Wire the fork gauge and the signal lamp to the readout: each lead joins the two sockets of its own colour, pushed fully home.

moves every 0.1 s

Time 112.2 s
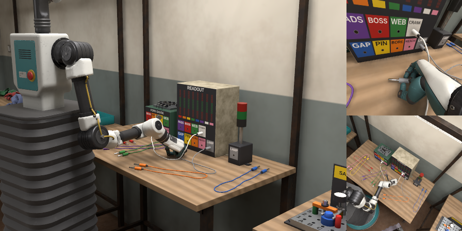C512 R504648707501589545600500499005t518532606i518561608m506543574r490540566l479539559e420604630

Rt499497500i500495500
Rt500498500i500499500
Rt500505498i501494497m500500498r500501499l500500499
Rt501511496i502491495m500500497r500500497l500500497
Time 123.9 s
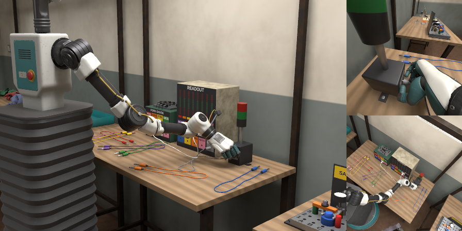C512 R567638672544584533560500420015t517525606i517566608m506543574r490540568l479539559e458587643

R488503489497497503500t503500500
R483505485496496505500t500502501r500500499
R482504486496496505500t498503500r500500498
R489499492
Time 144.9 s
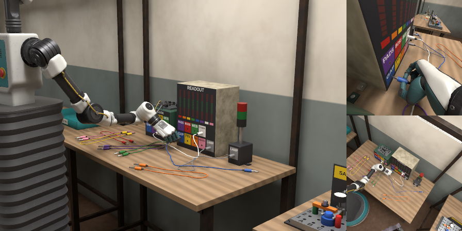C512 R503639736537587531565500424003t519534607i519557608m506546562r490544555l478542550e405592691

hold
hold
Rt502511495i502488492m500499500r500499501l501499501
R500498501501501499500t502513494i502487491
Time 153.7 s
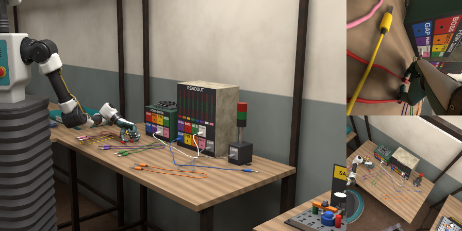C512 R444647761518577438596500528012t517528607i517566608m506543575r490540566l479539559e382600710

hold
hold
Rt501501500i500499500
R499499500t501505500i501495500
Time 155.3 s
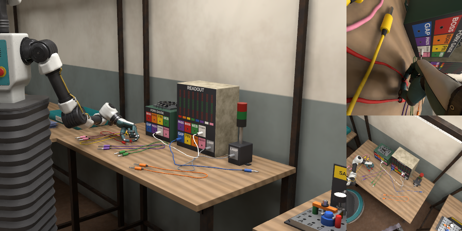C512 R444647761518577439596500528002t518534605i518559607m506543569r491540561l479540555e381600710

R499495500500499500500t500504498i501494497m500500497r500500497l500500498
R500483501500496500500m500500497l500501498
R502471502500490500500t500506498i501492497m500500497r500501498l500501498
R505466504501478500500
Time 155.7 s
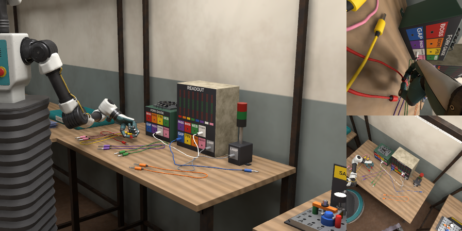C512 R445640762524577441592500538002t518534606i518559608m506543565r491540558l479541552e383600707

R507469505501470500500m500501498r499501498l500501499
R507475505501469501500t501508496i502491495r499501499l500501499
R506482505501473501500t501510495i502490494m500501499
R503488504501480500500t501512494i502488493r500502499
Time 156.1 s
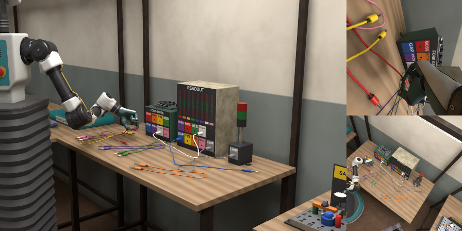C512 R448631765544578455571500570002t518534606i518558608m506544563r490541557l478542551e391596692

R502492503500487500500t501509496i502490495
Rt500507497i501492496m500501499
hold
hold
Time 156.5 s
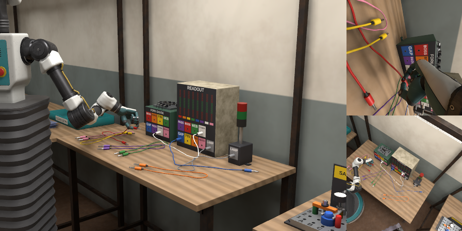C512 R449630766549578461563500578003t518534606i518558608m506545562r490543556l478542551e395594687

B500499498
B499497490
B498492476
B497487461
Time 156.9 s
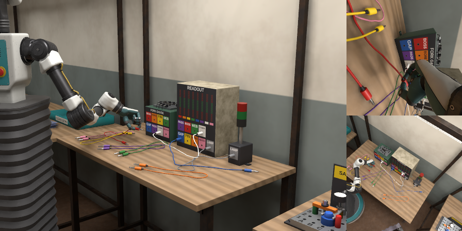C512 R453629758547578458567500575003t518534606i518558608m506546562r490543556l478542551e396594684

B496483447
B494480437
B494477430
R498498500501499500500 B494476428
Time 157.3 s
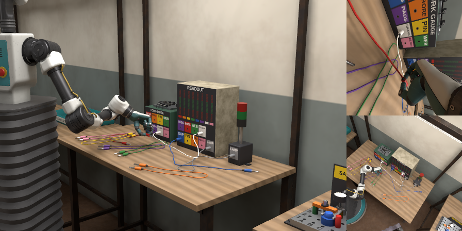C512 R468630730539578451578500563003t518534606i518558608m506546562r490543556l478542551e399594665

B493477428
B493478432
B495481439
B496484450
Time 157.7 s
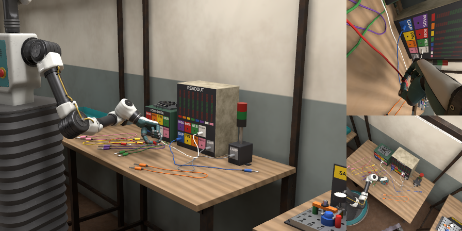C512 R479630694529579445589500547003t518534606i518558608m506546562r490543556l478542551e398594643

B497488463
R499498502 B498493479
hold
hold
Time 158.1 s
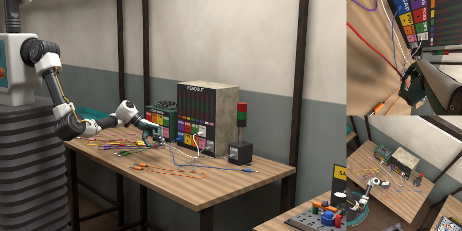C512 R481630679525579443592500540003t518534606i518558608m506546562r490543556l478542551e396594635

hold
hold
hold
hold
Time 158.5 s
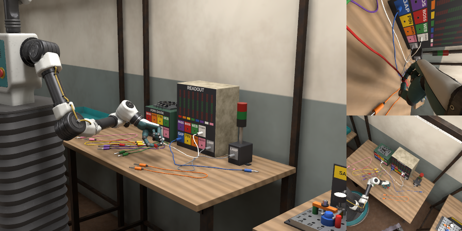C512 R481630680525578443592500540003t518534606i518558608m506546562r490543556l478542551e396593636

hold
hold
hold
R501497506500493500500
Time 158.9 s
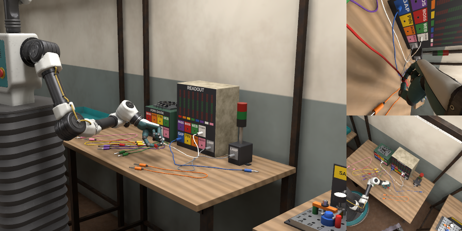C512 R481630680525579444591500541003t518534606i518558608m506546562r490543556l478542551e396593636

R504495510500485500500
R507493514501476501500
R508493518501469501500i502491495
R509492521501466501500t500509496i502490494
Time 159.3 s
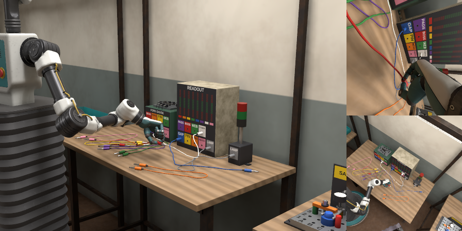C512 R484628686541579454575500567003t518534606i518558608m506546562r490543556l478542551e400587627

R509491522501465501500t501511495i503488492
R510490523502464502500t501512494i503487491
R510491522501465502500t501514493i501485490
R510492521501467502500t502515492i500484489
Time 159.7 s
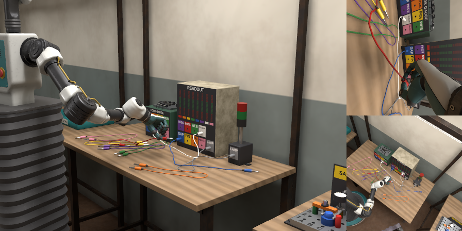C512 R490624697557580483527501596003t517534606i520558608m506546562r490543556l478542551e411572617

R509492520501469501500i502484489
R507492517501473501500
R506494514500478501500
R505495512500481501500
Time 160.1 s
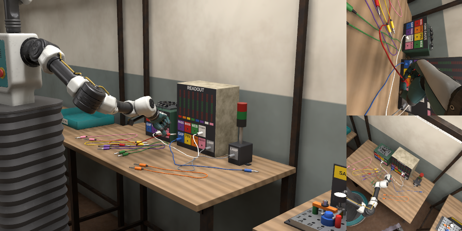C512 R493622703558581503494500600003t517534606i519558608m506546562r490543556l478542551e420561617

R504495511500483501500t502514493i502486491
R504495510500483501500t502515492i502485490
R504495511500483501500t502513493i502486491
R504494512499481501500t502511494i501488492
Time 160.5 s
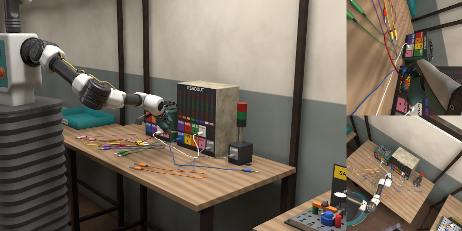C512 R496621709554582519467500594003t518534606i519558608m506546562r490543556l478542551e425559621

R505495515499479501500t502510495
R510496519500477501500t501508496i502491494
R514498522500477501500t500511495i502489493
R519502525500483501500t500513494i502487492
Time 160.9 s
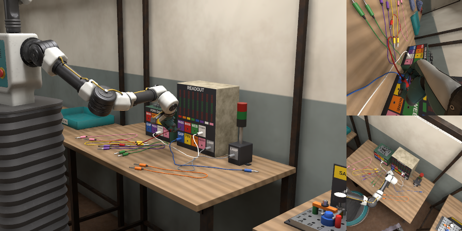C512 R500620715546582533442500582003t519534606i518558608m506546562r490543556l478542551e429568637

R521506525499491501500t500509496i502491495
R518506521t500507496i501492495
R513503513t501509496i499490494
R506500506500500499500t501508496i501491494
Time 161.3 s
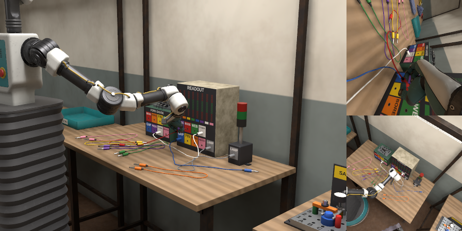C512 R508623725542583536436500576003t519534606i518558608m506546562r490543556l478542551e432572658

R502498501t500507497i501493496
hold
hold
hold
hold
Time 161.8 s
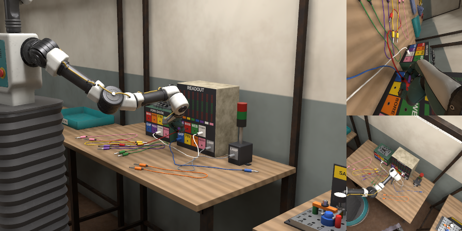C512 R508623725543583536435500576003t518534606i518558608m506546562r490543556l478542551e433571660

hold
hold
R497497499
hold
hold
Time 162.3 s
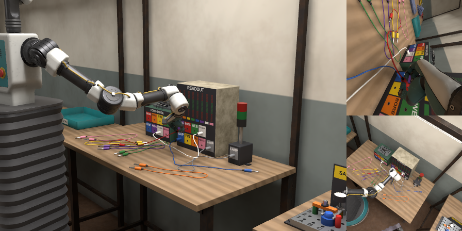C512 R508623725543583536436500576003t518534606i518558608m506546562r490543556l478542551e433571660

hold
hold
hold
R500498500498500502500
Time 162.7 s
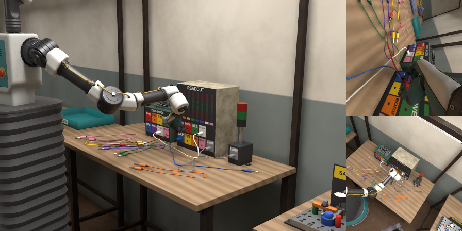C512 R508623725543583536436500576003t518534606i518558608m506546562r490543556l478542551e433571660

R502498501496500505500
R504497503496500505500
R504498503
R503498503
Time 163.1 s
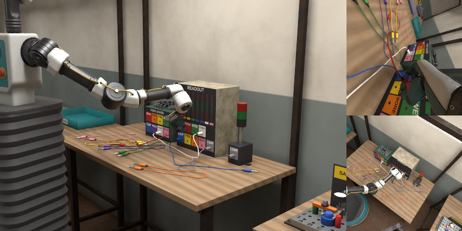C512 R510623726538587532435500576003t518534606i518558608m506546562r490543556l478542551e435568668

R503497503
R502497503
R501498502
hold
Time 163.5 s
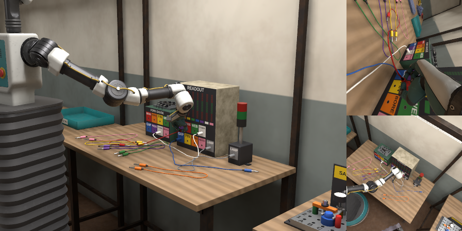C512 R512623727538587532435500576003t518534606i518558608m506546562r490543556l478542551e436566672

Ri502492495
R498497499t501509496i502490494
hold
Rt501506497i502492495
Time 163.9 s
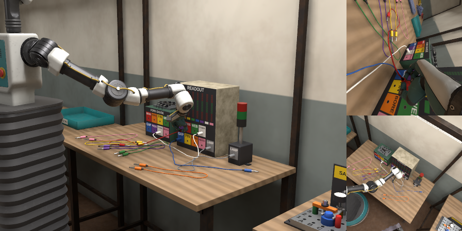C512 R512623727538587532435500576003t518534606i518558608m506546562r490543556l478542551e436566672

Ri502492495
hold
R499498500503500496500
R499498500508500490500
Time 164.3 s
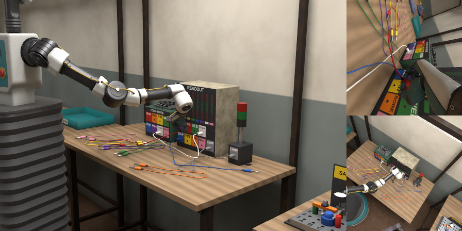C512 R512623727541584535435500576003t519534606i519558608m506546562r490543556l478542551e436567671

R499498500512500485500t500507497i501491495
R500497501514500484500t500509496i501490494
R500497501515500483500t501511495i502488493
R501497502514501484500t501513494i503486492
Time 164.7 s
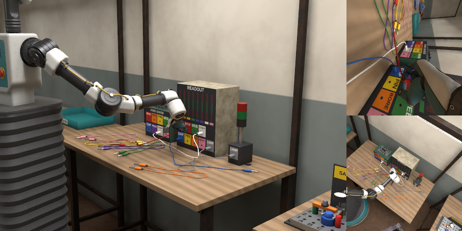C512 R513622728559564549436500576003t519534606i522558608m506546562r490543556l478542551e431573656

R501498502508501490500t501515493i502485490
R501497502502500498500t501513494i500486491
R501497502499500501500t501515492i503485490
Rt501516491i504484489
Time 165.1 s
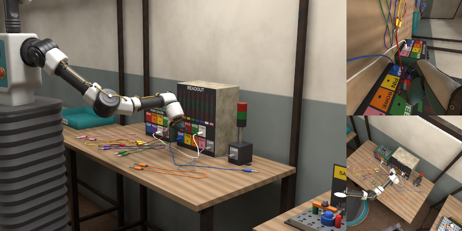C512 R513622728561560551436500577003t519534606i520558608m506546562r490543556l478542551e430573653

Ri502484489
R501498501
hold
Ri504483489
Rt502524484i506477482m500499501
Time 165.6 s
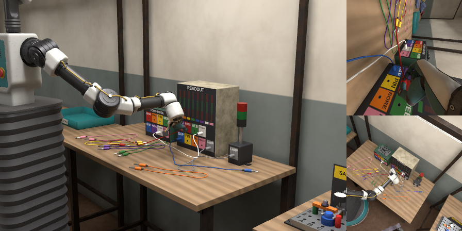C512 R513622728561560551436500577003t519534606i518558608m506546562r490543556l478542551e430573653

Rt502526483i506476480
R502498502t502527482i506474480
R503498503
R506498505i506474479
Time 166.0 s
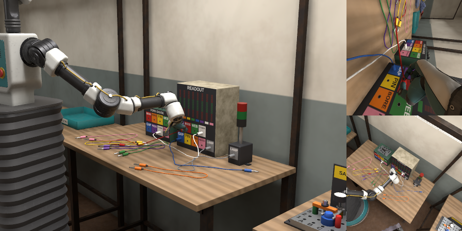C512 R514622728561560551436500577002t520535607i519559608m506545563r490543556l478542551e430573654

R507499506
R508498507
R510498508
R512498509
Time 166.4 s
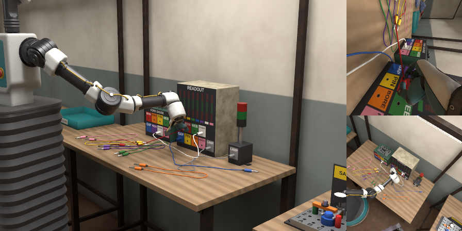C512 R516622730561560552436500576002t520535606i519559608m506545563r490543556l478542551e432572659

R512499510t501526481i506474481
R510499508
R509499507
R509499507
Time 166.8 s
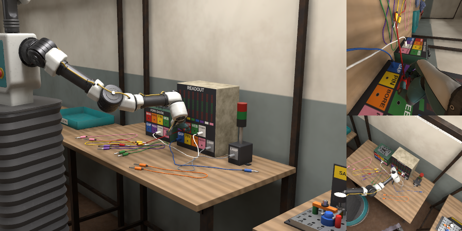C512 R517622731561560552435500576002t521536605i518560606m506545563r490543556l478542551e433571664

hold
hold
R503498504t500517490i504481490
R498498501t500504498i501494498
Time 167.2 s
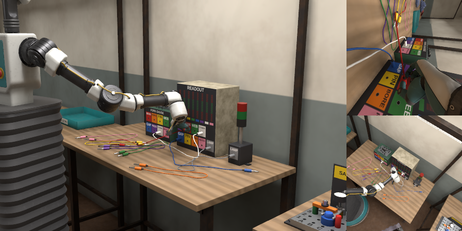C512 R517622731561560551435500576002t521536605i518560607m506545563r490543556l478542551e433571664

R498498501t500498500i500501500
R498498501t500496500i500504500
Rt500495500i500505500
R497498501
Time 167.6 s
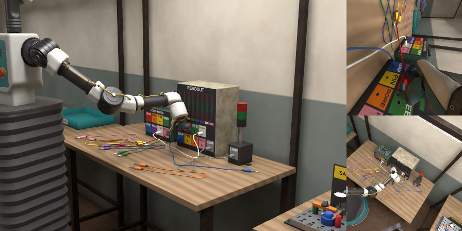C512 R518622731561560551436500577007t522532605i518563607m506545563r490543556l478542551e433572661

Rt498497501i499502501m500499505r500499502l500499501
Rt497498501m500498507r500498506l500498505
Rt497498501i499501501m500499507r500499504l500499504
Rm500500506l500499502
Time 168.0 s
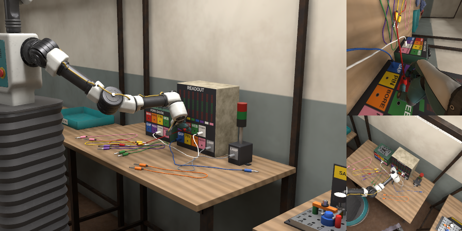C512 R517622731561560551436500577011t519528606i517566608m506543571r490541561l478540555e432572661

R495493497t499499500r500500502l501498503
R490483492
R483474485t499500500m500501501r500500502
R475468478r500500502l500500501
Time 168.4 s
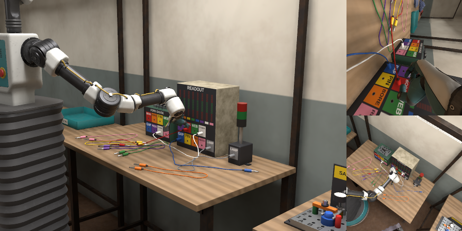C512 R514617728562560551436500577012t518528606i517566608m506543573r490541563l479538558e431572651

R472471477499503501500r500500502l500501501
R474480480498508503500m500500501r500500502
R479489487497513504500l500501501
R486495493497515505500r500499501
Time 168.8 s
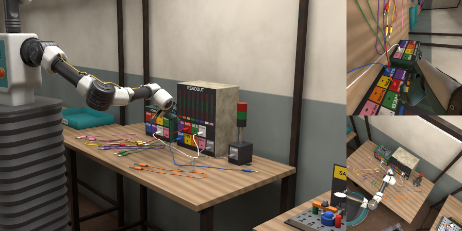C512 R504609719565564542445501583012t517528606i517566608m506543574r490541565l478539559e429561628

R492499497498516505500r500499501
R495501498498516505500
R495502498498517506500
R494502498498520507500
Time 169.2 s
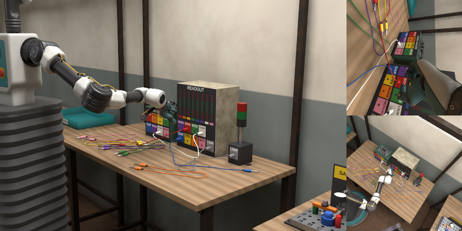C512 R501610717567571522468500595012t517528606i517566608m506543574r490540566l478539559e426563625

R494502497498523507500
R493503496498527509500
R493504496499530510500
R493504496501532511500
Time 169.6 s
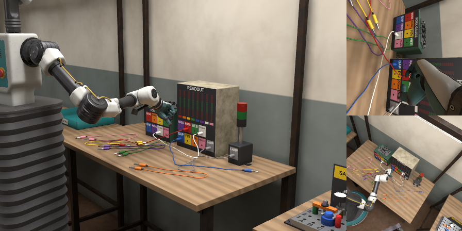C512 R499612714561579499502500600012t517528606i517566608m506543574r490540566l478539559e420574630

R493505495502533511500
R493505494503533511500
R492505494504533511500
R492505494505534511500
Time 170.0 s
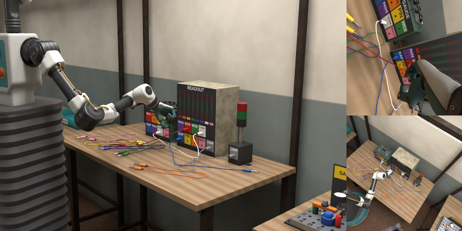C512 R495615711538590476553500585012t517528606i517566608m506543574r490540566l478539559e415584640

R492505494507533509500
R492505494508533508500
R491505494509533507500
R491505494509533506500
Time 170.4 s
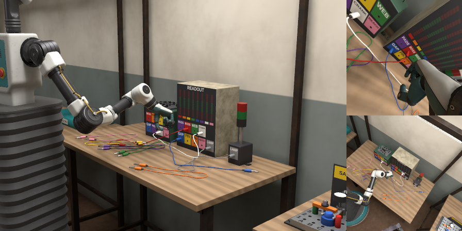C512 R491618708515596475586500550012t517528606i517566608m506543574r490540566l478539559e412589648

R491506494510533505500
R491505494511533504500
R491505494512533502500
R491505494512533501500
